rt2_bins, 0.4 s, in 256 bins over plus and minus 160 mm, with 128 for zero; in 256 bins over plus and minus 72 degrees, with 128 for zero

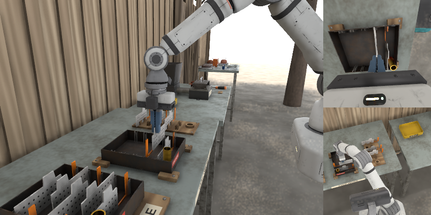R 591 287 108, 0 0 -100, -99 -11 0, 2. Base. Camera 291 877 372, 41 -87 -28, -90 -43 0

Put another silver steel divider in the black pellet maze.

0 128 128 105 128 128 128 255 128 128 128
